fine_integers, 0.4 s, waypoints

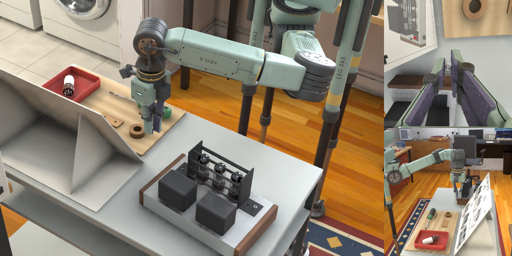R 689 -185 112, 0 -1 -100, -99 14 -1, 8. Base. Camera 1631 356 1037, -69 -32 -65, -45 89 4
68945,-18487,11178,20545,-23765,106,814,0,0,0

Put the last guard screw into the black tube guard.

71888,-9918,9860,20341,-24019,44,614,-6,19,-1
